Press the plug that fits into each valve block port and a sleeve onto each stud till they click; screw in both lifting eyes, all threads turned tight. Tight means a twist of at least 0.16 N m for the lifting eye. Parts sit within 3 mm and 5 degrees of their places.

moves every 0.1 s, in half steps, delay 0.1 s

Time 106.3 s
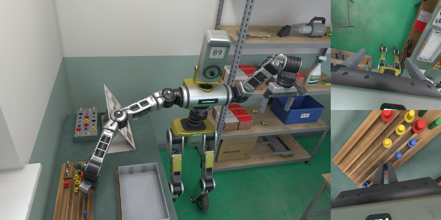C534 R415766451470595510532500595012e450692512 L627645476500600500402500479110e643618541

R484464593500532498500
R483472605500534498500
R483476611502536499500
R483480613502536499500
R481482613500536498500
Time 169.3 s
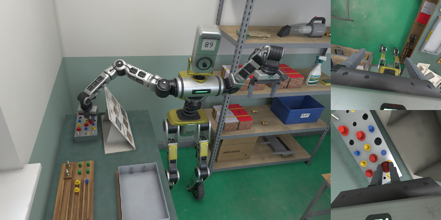C534 R393749580503595530600500492020e439664606 L620645505500600500402500479110e636618569

R491522586500528500500
R493528570500524500500
R495532546500518500500
R496530526502510500500
R500522510
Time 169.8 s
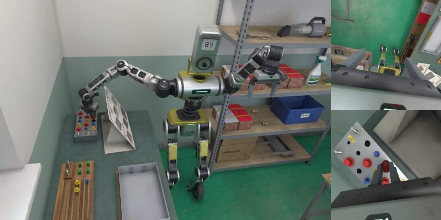C534 R391755599509595529596500470020e441668613 L620645505500600500402500479110e636618569

R500512502500500500500
hold
hold
hold
R500508498
R500516498
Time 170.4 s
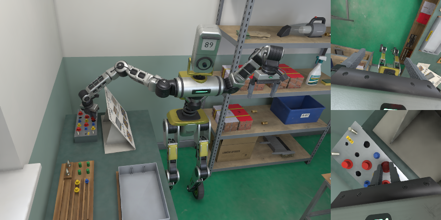C534 R391758600510595529595500469020e441669612 L620645505500600500402500479110e636618569

R500520500
R500520500
R500520500
R501520502
R501520502
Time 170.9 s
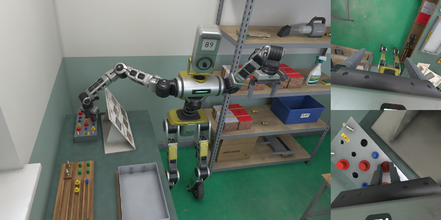C534 R391763599509595529595500469020e440672611 L620645505500600500402500479110e636618569

hold
R501508502
R502498500
R502496500
hold
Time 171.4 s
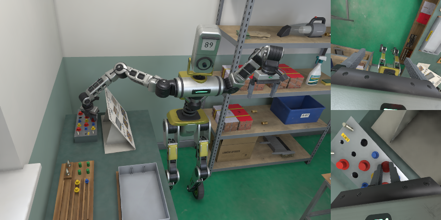C534 R391763599509595529595500469019e440672611 L620645505500600500402500479110e636618569

hold
R500498500500500500500
hold
hold
hold
R500500500
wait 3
R500500500500500500513
hold
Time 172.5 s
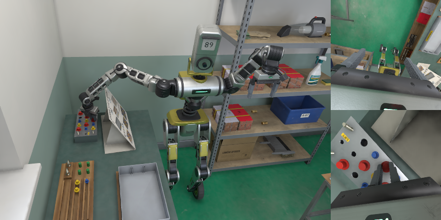C534 R391763599509595529595500469020e440672611 L620645505500600500402500479110e636618569

hold
hold
R500496500
R502482500
R501468494500496498500
R501466469502482499500
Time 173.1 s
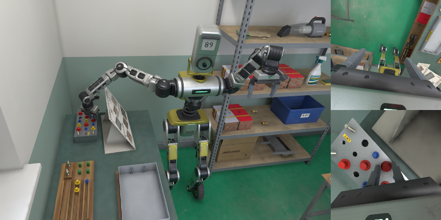C534 R391760599509595529595500470032e440671612 L620645505500600500402500479110e636618569

R504472441502466499500
R504480415502454499500
R504488400502450500500
R505496394502448500500
R506498392504448501500
